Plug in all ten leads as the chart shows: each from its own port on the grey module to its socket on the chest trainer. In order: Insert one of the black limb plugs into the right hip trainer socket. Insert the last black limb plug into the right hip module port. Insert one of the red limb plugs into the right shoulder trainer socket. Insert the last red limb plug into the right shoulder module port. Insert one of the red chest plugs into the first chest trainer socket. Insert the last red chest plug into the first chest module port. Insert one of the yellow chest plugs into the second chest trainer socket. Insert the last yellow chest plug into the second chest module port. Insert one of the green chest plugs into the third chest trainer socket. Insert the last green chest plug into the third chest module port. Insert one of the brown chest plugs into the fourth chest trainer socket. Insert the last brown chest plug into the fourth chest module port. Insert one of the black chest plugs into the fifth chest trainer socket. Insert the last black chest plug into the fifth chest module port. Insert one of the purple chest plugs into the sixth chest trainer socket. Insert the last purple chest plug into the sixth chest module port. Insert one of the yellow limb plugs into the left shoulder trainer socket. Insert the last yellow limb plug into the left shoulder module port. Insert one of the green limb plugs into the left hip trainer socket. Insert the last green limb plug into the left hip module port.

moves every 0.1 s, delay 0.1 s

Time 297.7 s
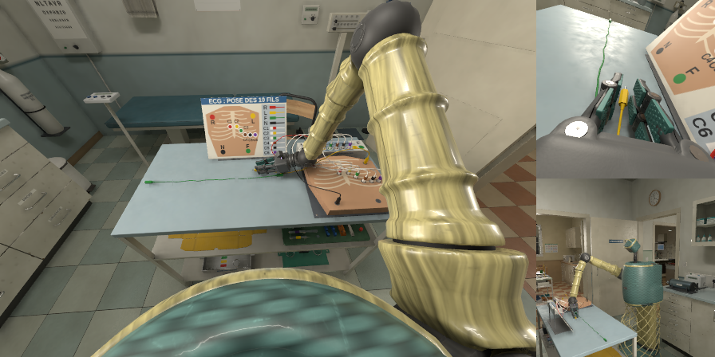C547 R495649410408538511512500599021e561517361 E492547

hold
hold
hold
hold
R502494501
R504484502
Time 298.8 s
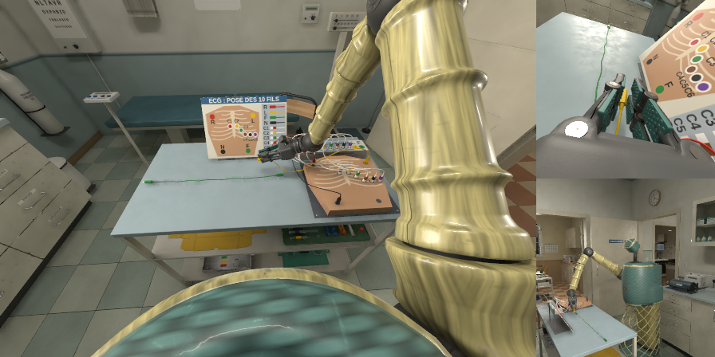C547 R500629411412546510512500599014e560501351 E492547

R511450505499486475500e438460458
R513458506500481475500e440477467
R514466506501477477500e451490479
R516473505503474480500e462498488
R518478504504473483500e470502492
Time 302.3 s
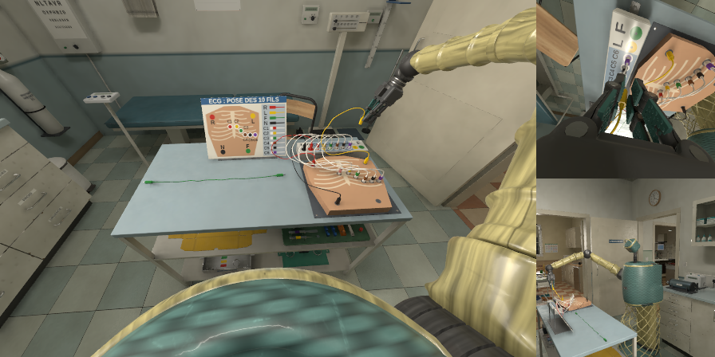C547 R619603443462592496507498400014e630509332 E492547

R507551502501500499500
R500543500
R498532499
R498522499
R498512500
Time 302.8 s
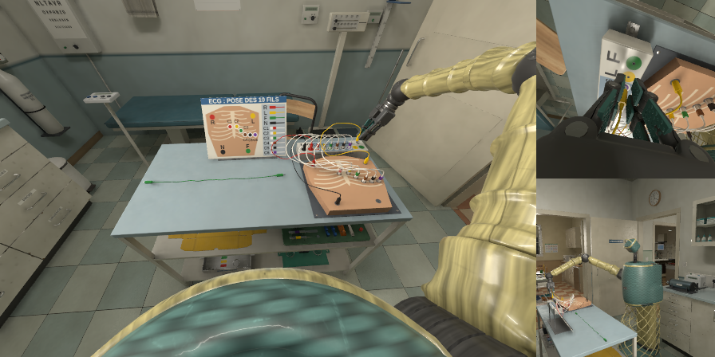C547 R623626444462593496507499400014e633522338 E492547

hold
hold
hold
hold
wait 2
R499499499
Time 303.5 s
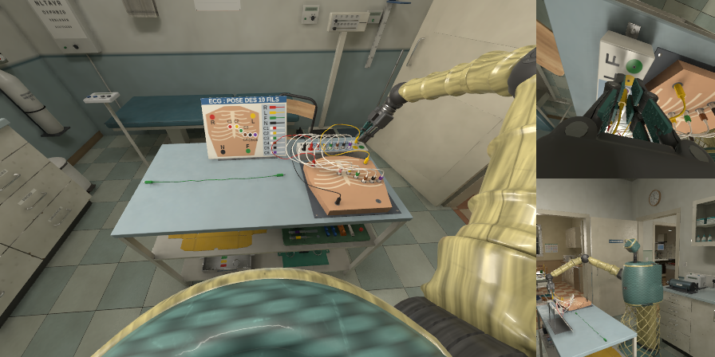C547 R622628444462593496507499400014e633523339 E492547

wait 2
R501503498
R502506496
R502507496
R501507497
R500507499
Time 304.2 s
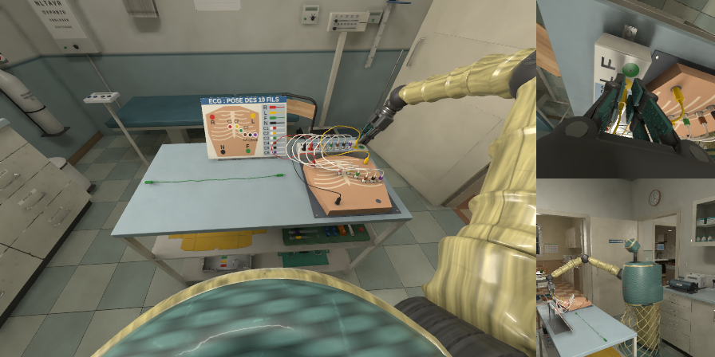C547 R623631443462593496507499400014e634524338 E492547

R499506500
hold
R499503500500500500500
hold
hold
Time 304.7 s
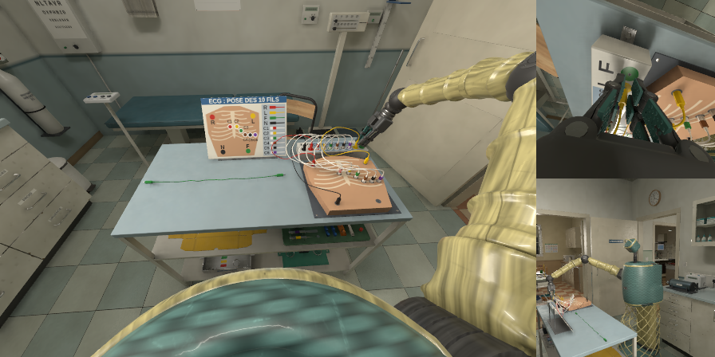C547 R623633443462592496507499400014e634525339 E492547

R499502499
R499504499
R499507499
R499509500
R500510500
R500511499
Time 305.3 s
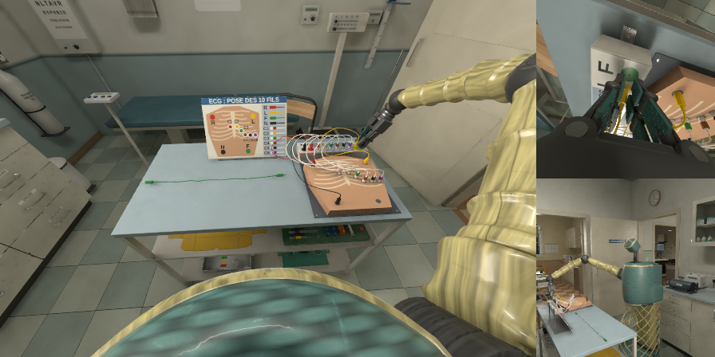C547 R624634443461592497507499400014e635526339 E492547

R500508499500500500500
hold
R500505499
R499502499
R499500499499500498500
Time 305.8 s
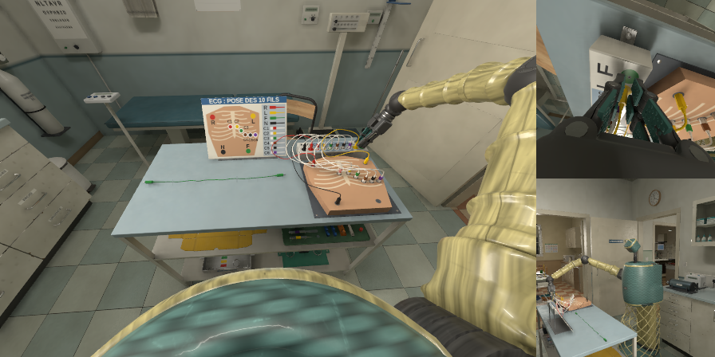C547 R624635443460592497507500400014e635527339 E492547

R499498499
hold
hold
hold
R499498499500500499510
R499498499500500499507
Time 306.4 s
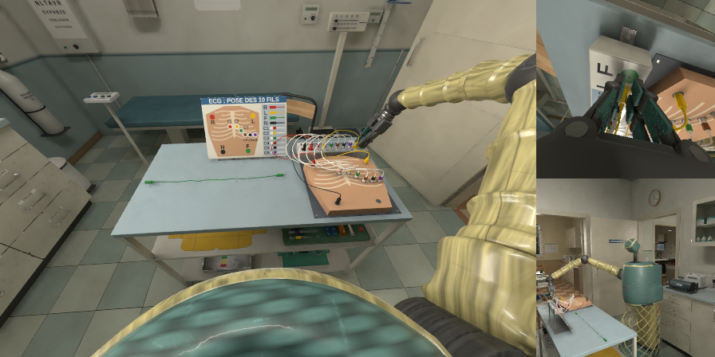C547 R623635443461592497507499400014e634526339 E492547

hold
hold
R501494500
R503485500
R505472500
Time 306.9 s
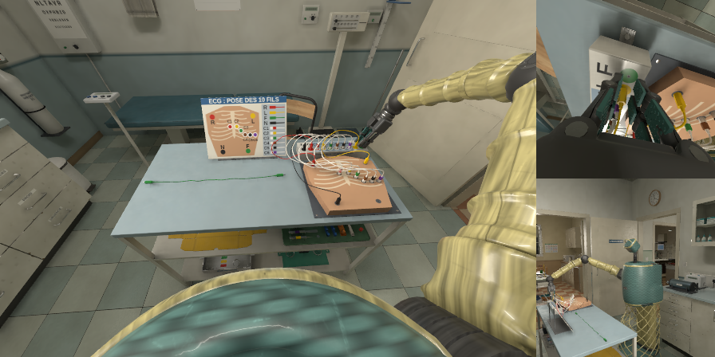C547 R624634443462592496506499400021e634525338 E492547

R507459500
R505449499
R498443497
R483448492499499500500e491469486
R463461486499499499500e487465485
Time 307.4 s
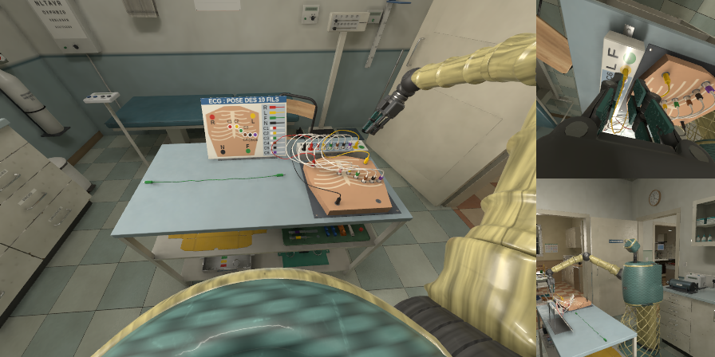C547 R626611442462592497506499400021e634515332 E492547

R449477482500499496500e481462486
R442489481500499492500
R441496481500498488500
R442498482501498484500
R442497482502499480500e439459498
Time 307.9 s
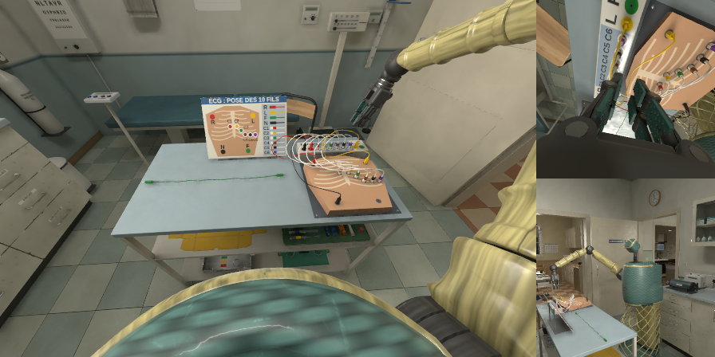C547 R601600433473596497508499400021e621494326 E492547

R442496482502499477500e444467498
R442497481502499477500e451477500
R442497482502499477500e454484503
R442498483502499476500e454491507
R441499483502499476500e455497512
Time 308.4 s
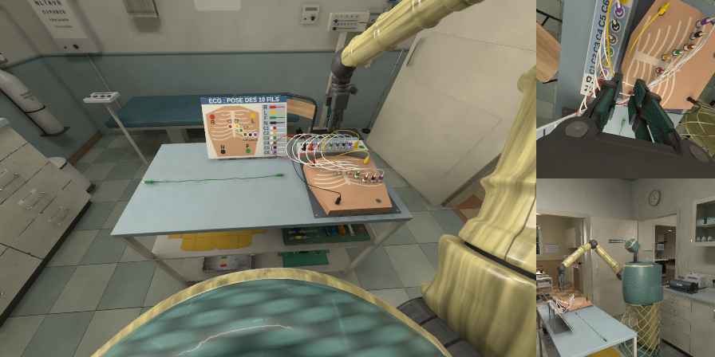C547 R570599423514599501510500400021e592478325 E492547

R441500482502499477500e457503516
R442500482502499477500e460510520
R444501482502499477500e462518524
R445503483502500478500e459521525
R446506484502500479500e441518519
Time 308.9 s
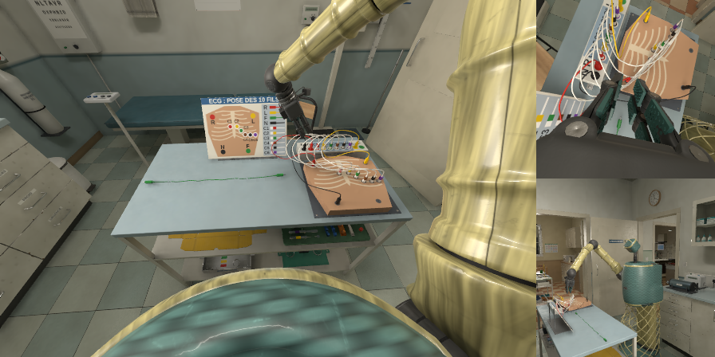C547 R538599412555583506512500401021e569481334 E492547

R449512484502500479500e431521517
R451519483502500479500e440533523
R456531485502500479500e439542524
R463544489502500480500e432547519
R472553491501500484500e438551516
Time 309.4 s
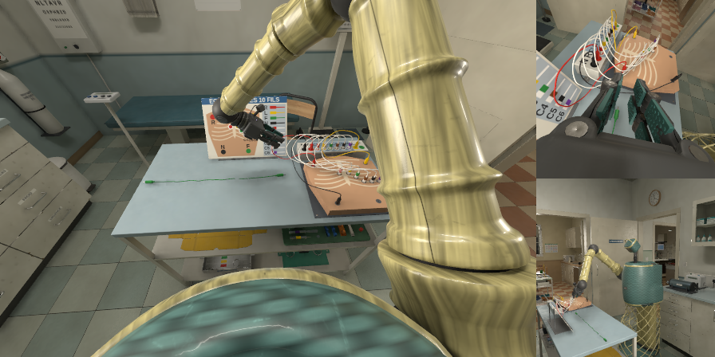C547 R513605404581558510512500401021e536496346 E492547

R480556493501500488500e452551515
R490554495501500493500e468546514
R495549497e481538512
R496536498e489527508
R497523498e494517505
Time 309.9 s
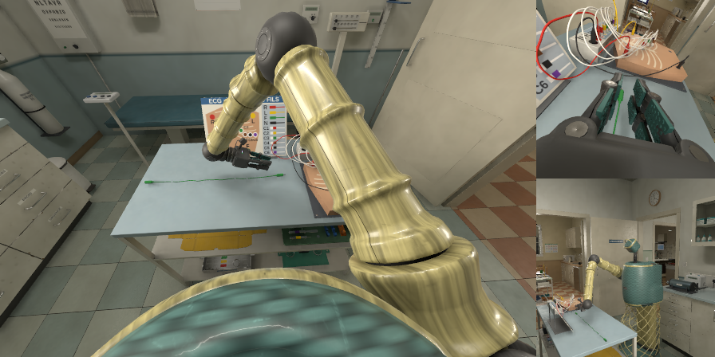C547 R501636400592537511512500401021e512522353 E492547

R499512499e498509503
hold
hold
hold
R505503500500499500500
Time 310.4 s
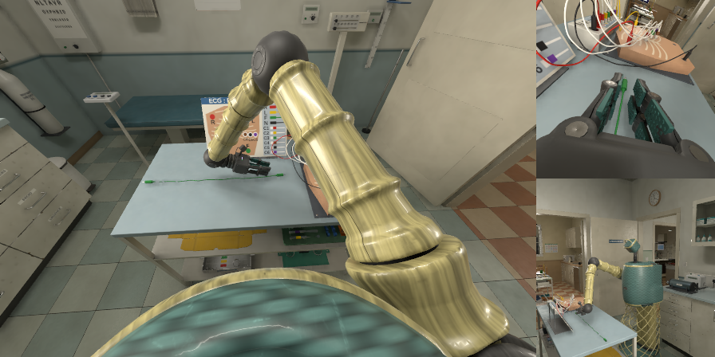C547 R501642400592538511512500401021e511526355 E492547

R512508500
R517511500500499500500
R518511501500498500500
R517507501e509501504
R516503502e512500505
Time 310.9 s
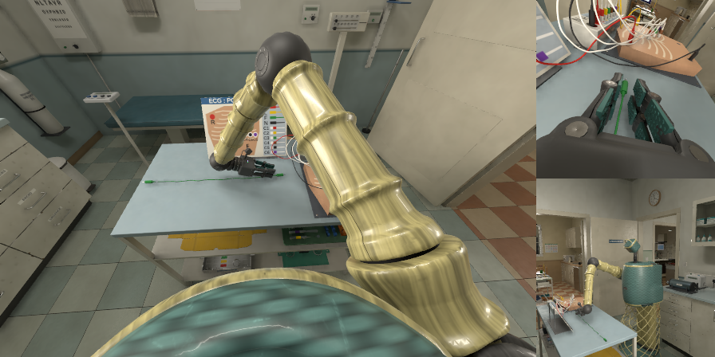C547 R506646400592538513514500401021e513527356 E492547

R516502502
R514502501
R509503501
R505505501
hold
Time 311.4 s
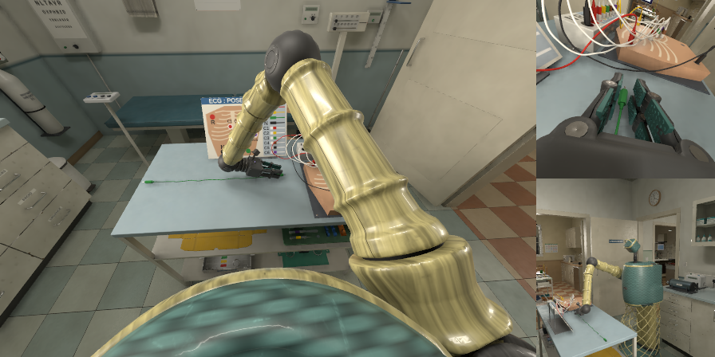C547 R515648401592538513515500401021e517527357 E492547

hold
R501502500500500500490
R501502500500500500490
R501502500500500500490
R501502500500500500493
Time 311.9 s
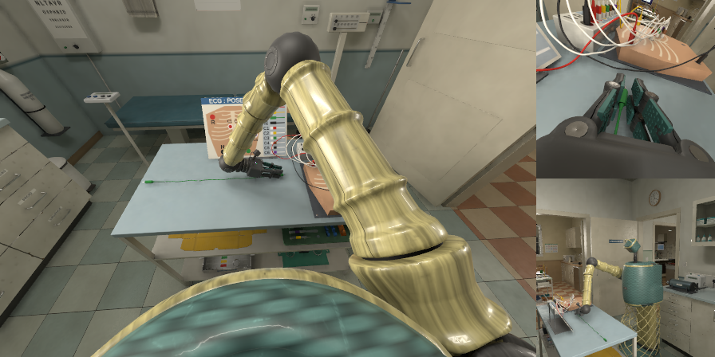C547 R515649402592537514515500401014e517527358 E492547

R501502500500500500493
R501502500500500500493
hold
hold
R492500499
R483496497
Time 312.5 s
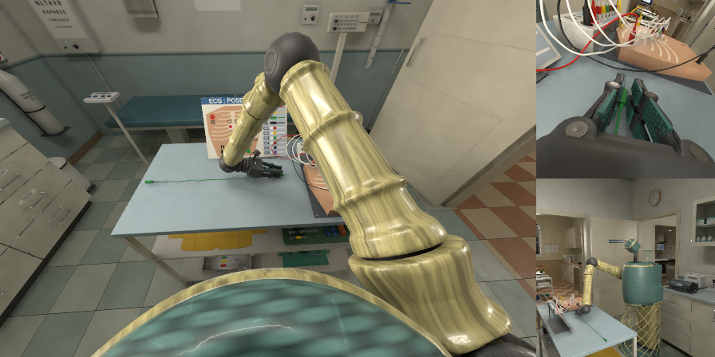C547 R515649402592537514515500401014e517527358 E492547

R473487496e490497495
R469476496
R478461497
R489447498e506464485
R499439499499501501500e517457484
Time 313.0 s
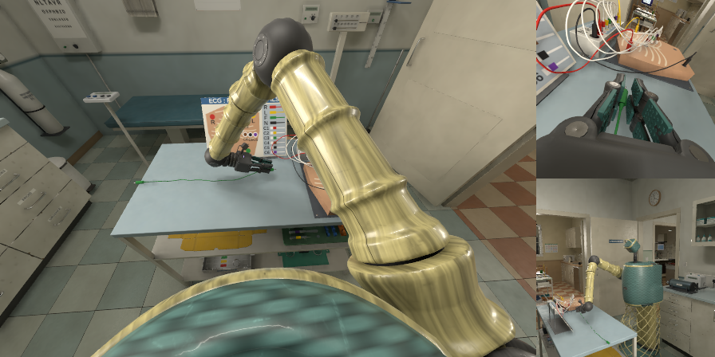C547 R503636400592537514515500401014e512522353 E492547

R508439500499501502500e522455482
R520443502499501505500e534453483
R532449503499501508500e548454484
R545461504499501512500e564458486
R554474504498500516500e573464486
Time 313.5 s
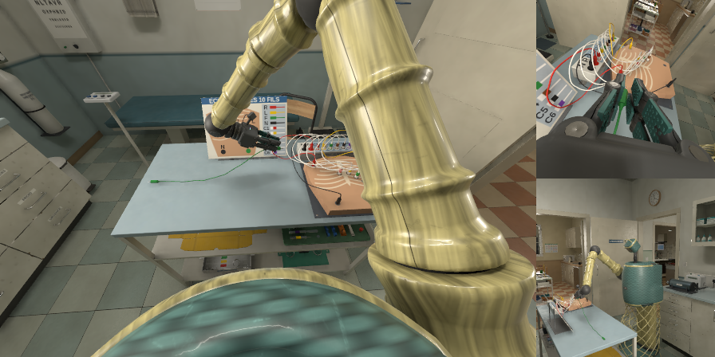C547 R513606401588547513514500401014e529497344 E492547

R558486504497500519500e561462476
R559494504497501520500e543460466
R559496504497501521500e533463463
R559497504497501521500e532468464
R561499504498501522500e533474467
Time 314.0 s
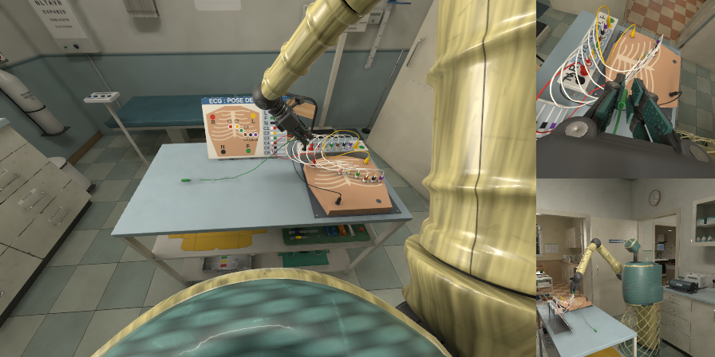C547 R545600403565575508513500401014e558476330 E492547

R561500504498501522500e536481472
R560499503498501521500e540487477
R560500503498501521500e543493481
R561501504498501521500e547499485
R561501504498501521500e552505488
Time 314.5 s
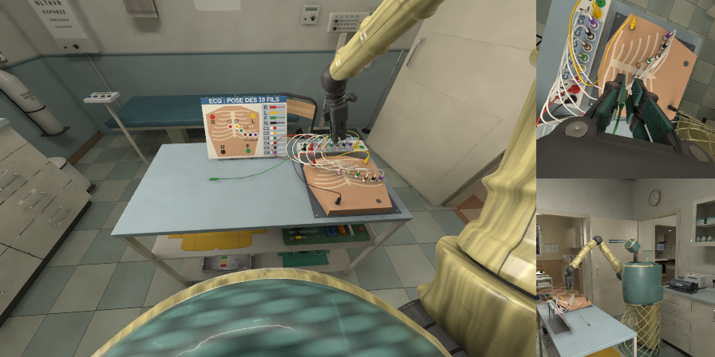C547 R575600405533594504511500401014e579467316 E492547

R561501503498501521500e554510490
R560502503498501521500e553514492
R560503499498500521500e550517494
R558505493498500520500e545517493
R550507478499501519500e549516483
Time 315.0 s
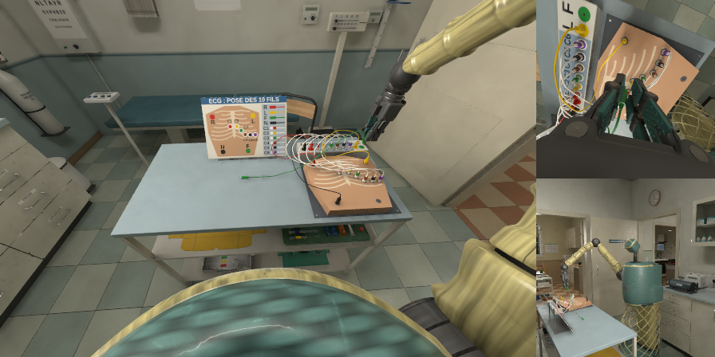C547 R611601407489599499509500400014e607473311 E492547

R538508462499501517500e556515468
R520509448499501514500e550508458
R504510441499501510500e535501456
R493512440499500506500e518494460
R488515441e494484475
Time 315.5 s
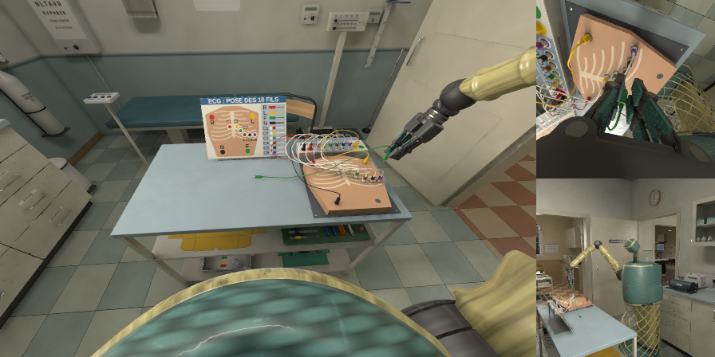C547 R624607383463593499507502400014e632479293 E492547

R488525448e475481500
R490535458e477490516
R494540473499500500500e495506519
R499539486
R503533494
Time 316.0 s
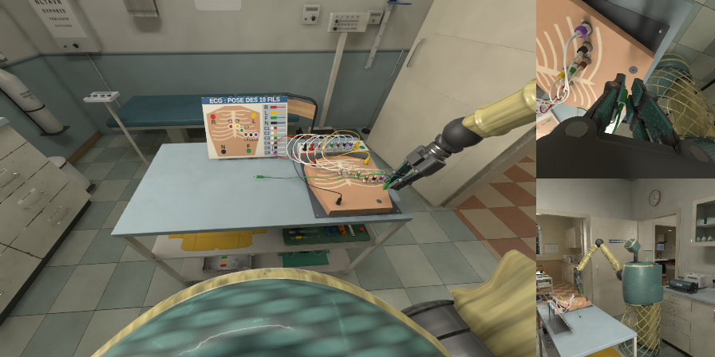C547 R622624361462592499506501400014e629474291 E492547

R500521498
R497508499
hold
hold
hold
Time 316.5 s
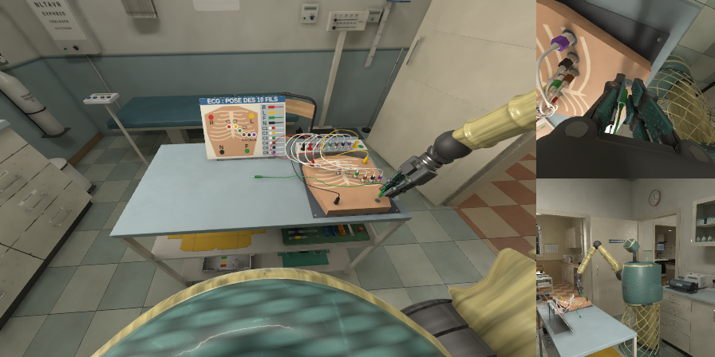C547 R620632359462592498507501400014e630479295 E492547

hold
hold
hold
R501504498
R500506496
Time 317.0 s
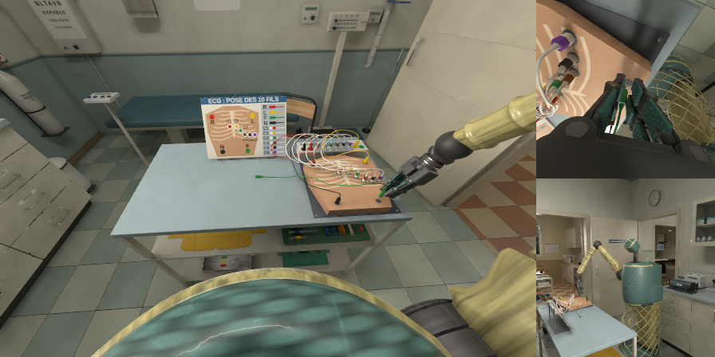C547 R621633360461592498507501400014e632479295 E492547

R500507497
R501507499
R501508499
R500507499
hold
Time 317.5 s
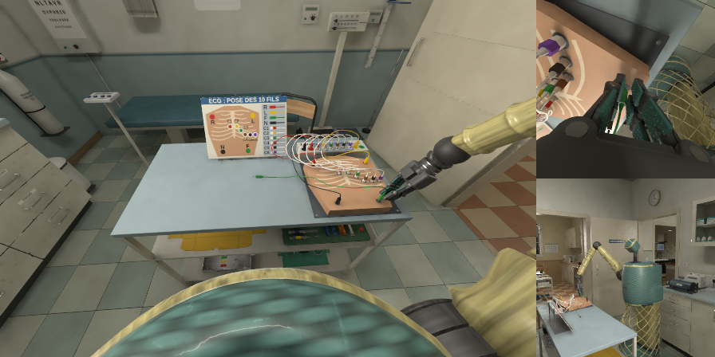C547 R622636359461592498507501400014e635482296 E492547

R499502500
hold
hold
R500503500
R500506500
R500508500
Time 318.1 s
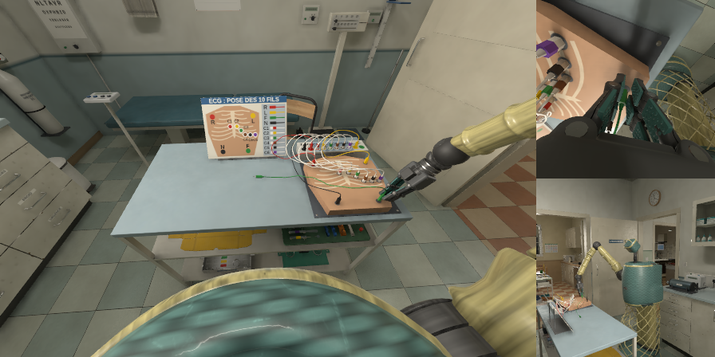C547 R623637359461592498507501400014e636483297 E492547

R500510500
R500511500
R500513500
R500510500500500499500
R501508500
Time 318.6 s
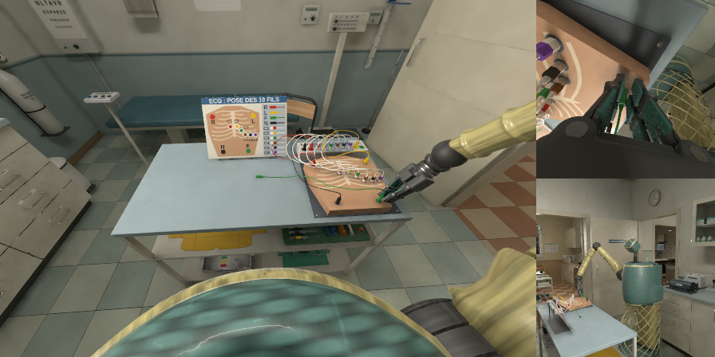C547 R623639359460592498507501400014e638485298 E492547

R501505500
R500502500
R500500500500500497500
R500498500
hold
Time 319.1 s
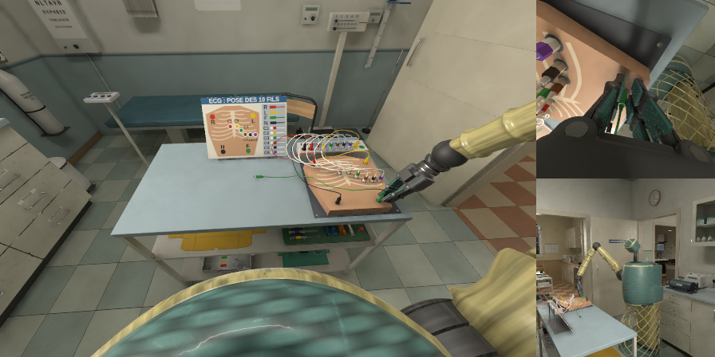C547 R622639359460592498507501400014e637484297 E492547

hold
R500500500
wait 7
R500500500500500500510
R500500500500500500507
hold
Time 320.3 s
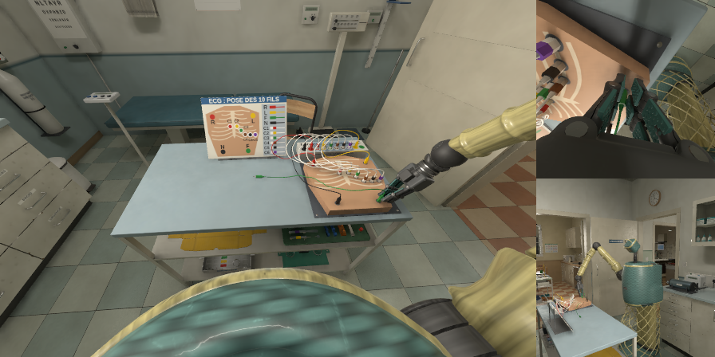C547 R622639359461592498507501400016e637484298 E492547

hold
R499497500
R502487500500500499500
R505476500
R507462501501500498500
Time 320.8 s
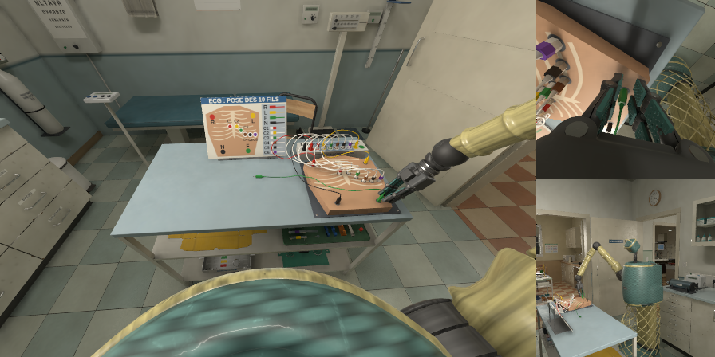C547 R623637359461592498507501400021e636482296 E492547

R506453503500501497500e474471480
R495448507500506493500e453462488
R482451512499512489500e436459495
R469464516498519485500e430465503
R461480516497524483500e428475511
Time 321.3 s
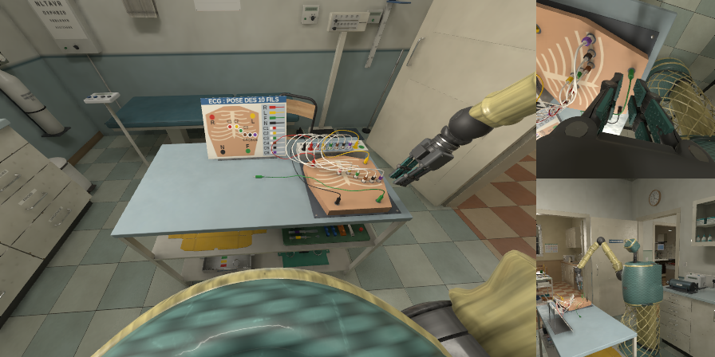C547 R622613362471596502497501400021e616465288 E492547

R461491514496527484500e429483518
R465497513495529486500e432490522
R467498512494529488500e436497524
R468498511493529489500e433503526
R468498511491529490500e425509530
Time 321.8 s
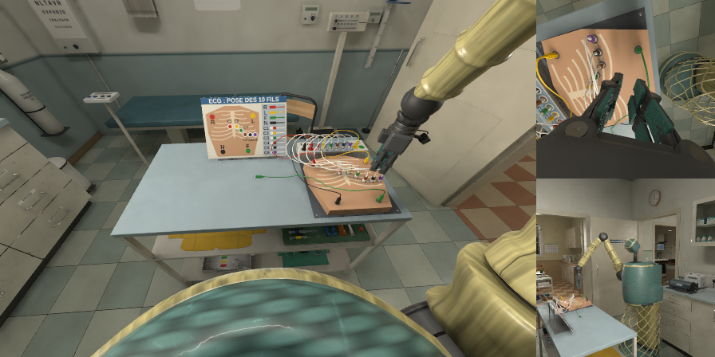C547 R605607369498600501453501412021e578457298 E492547

R467499512490529490500e427515532
R467500514489530491500e436521531
R467500513489530493500e443526531
R468500513488530495500e453528530
R468500514487530496500
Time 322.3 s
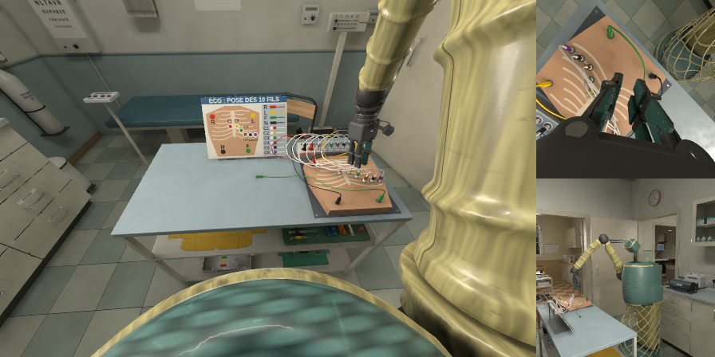C547 R585606376512597477411501455021e540466314 E492547

R469501514486530497500
R470501514486529499500
R471500513486530501500
R471500513486530502500
R472501513486530504500
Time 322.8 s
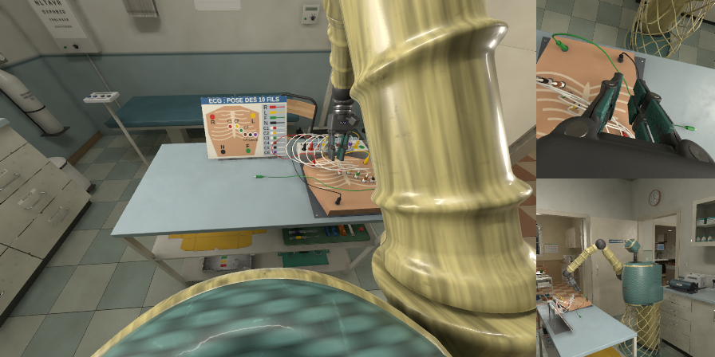C547 R569607383499588453400501504021e528481329 E492547

R473502512487530506500e515519522
R474502512488530507500
R473501511489531508500
R473501510490531510500
R474502509491531511500e524503509
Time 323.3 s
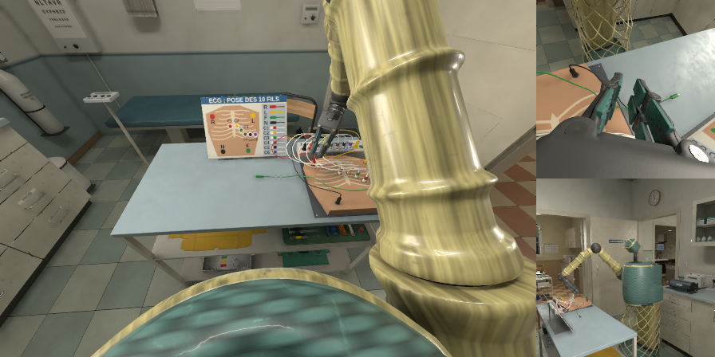C547 R551608390458572444421501562021e534490340 E492547

R475503508492531512500e523501506
R474505507494531513500e523498503
R472508507496531513500e522497501
R469512506497531513500e520498501
R463521506498529512500e515503504
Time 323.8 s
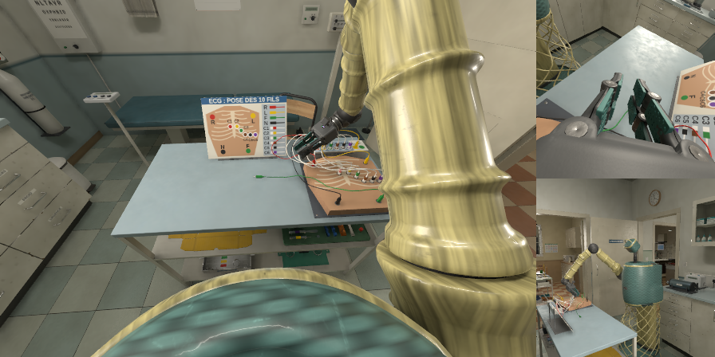C547 R537610394422554467461501592021e545491343 E492547

R457530506499525511500e509510509
R456539504500517507500e499520515
R458544503501508503500e490527519
R463544502e486530520
R469540502e487529517
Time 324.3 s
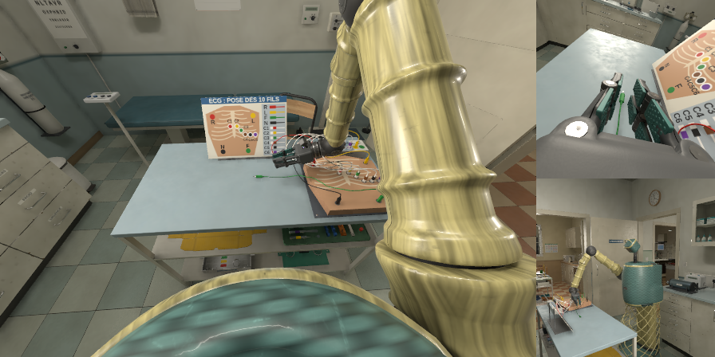C547 R513629397407537501502501600021e545499349 E492547

R477531501e490523513
R485521500e493515508
R493511500
hold
hold
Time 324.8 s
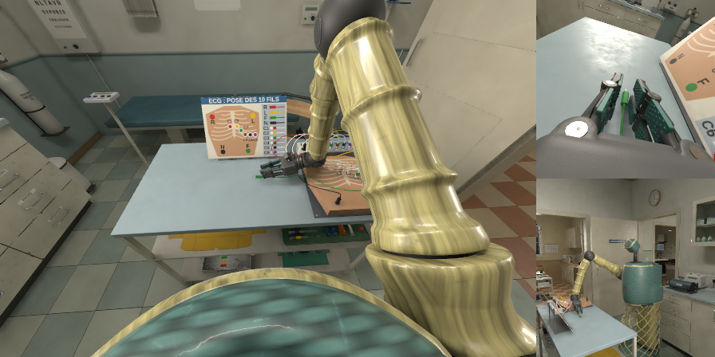C547 R501644397407537502502501600021e540511356 E492547

hold
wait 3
R501500499
hold
hold
hold
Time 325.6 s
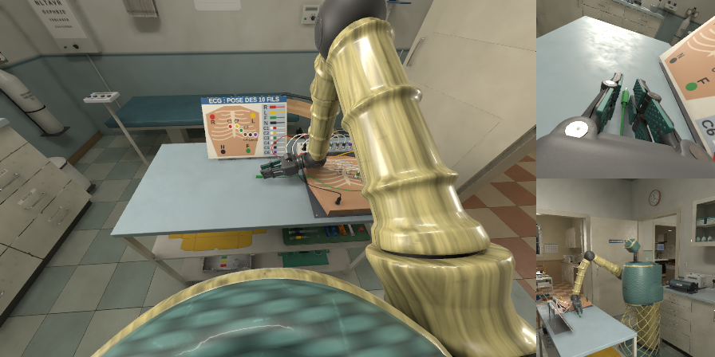C547 R502644397407537502502500600021e540511356 E492547

R496502503
R493505505
R493507504
R494507502
R494506501
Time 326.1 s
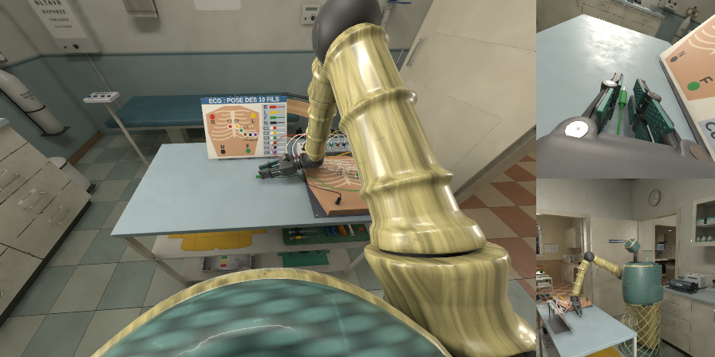C547 R499646399407537502502501600021e540513357 E492547

R494506501
R495507501
R497507500e495506502
hold
R499503499500500499490
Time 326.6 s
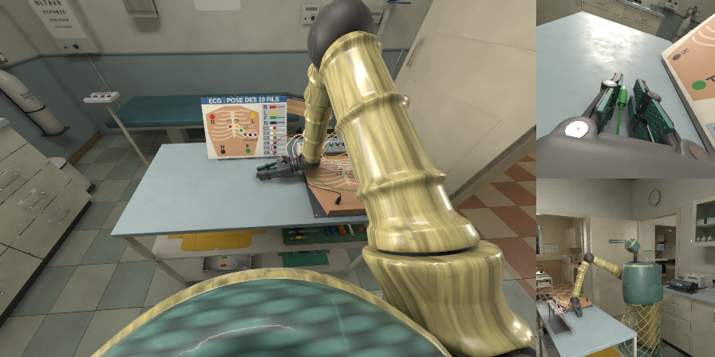C547 R497649399407537502502500600021e538516358 E492547

R499503499500500499490
R499503499500500500490
R500503501500500500486
hold
hold
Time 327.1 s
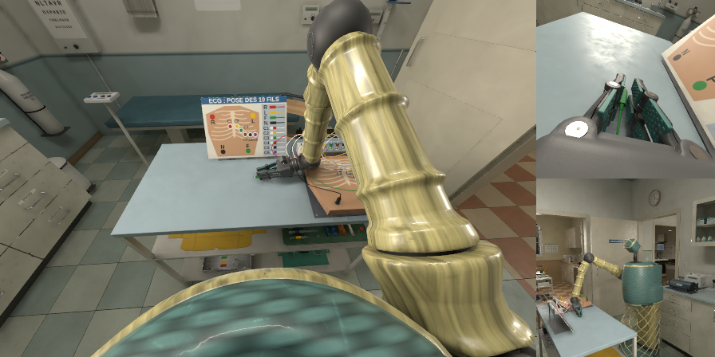C547 R497649399407537502502500600014e538516358 E492547

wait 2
R501494501
R504485502
R507471502500500499500e501476487
R510461502500500498500e497468481
R510452504500499493500e486456470
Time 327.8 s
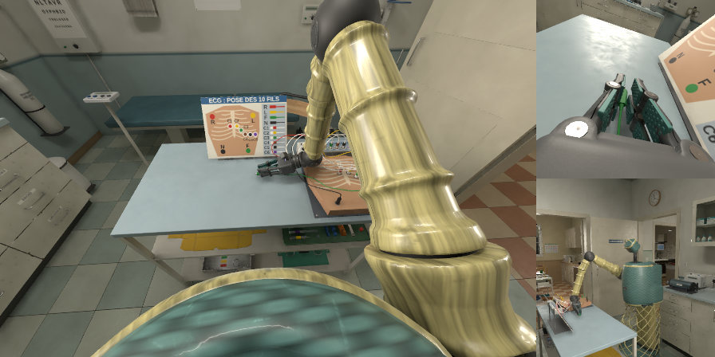C547 R498645399407538502502500600014e539510355 E492547

R510446505500498487500e476451460
R511444505500494480500
R512447505500488475500e474457454
R515455507502482475500e492466465
R519463509504478477500e500477477
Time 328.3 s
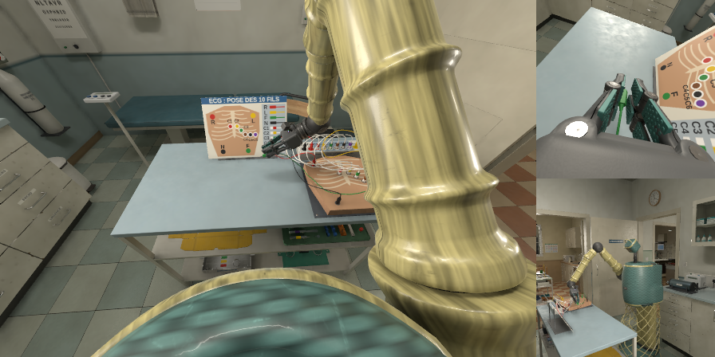C547 R505617402419558497497500600014e528486334 E492547

R521472509505475480500e498488486
R520477507506473482500e491495491
R521482506507473484500e498495494
R523484506508473485500e499495494
R527488506510472487500e492496492
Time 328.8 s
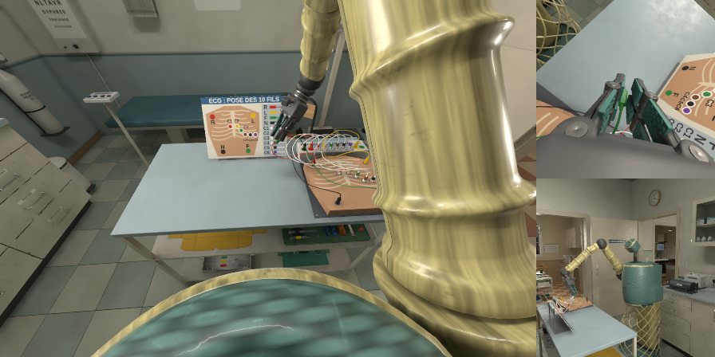C547 R517599406456587475450499587014e527478325 E492547

R527492506511472488500e498493491
R527494506513472489500e509489490
R530496506514472490500e508488487
R531499505515472492500e507487486
R530500506516472493500
